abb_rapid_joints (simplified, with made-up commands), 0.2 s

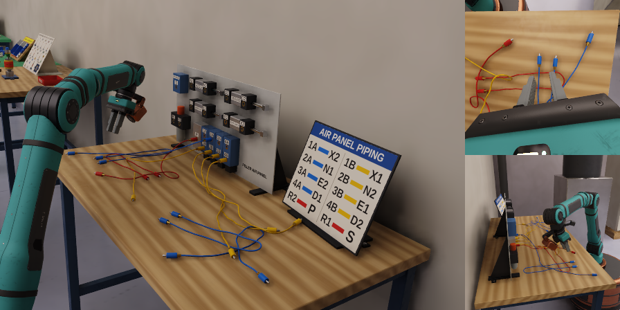R joints -57 25 68 12 109 31, 440 662 121, -37 -21 -91, -47 88 -1, 28. Base. Camera 193 -1059 617, 38 87 -32, 92 -38 5
MoveAbsJ [-56.9,25.0,67.8,12.0,109.1,30.6], v10, fine, tool0;
g_MoveTo 28.2;
Set_base [0.0,0.0,0.0];

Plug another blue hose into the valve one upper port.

MoveAbsJ [-56.7,24.6,71.1,19.8,105.0,44.6], v200, fine, tool0;
Set_base [0.0,-0.1,0.0];
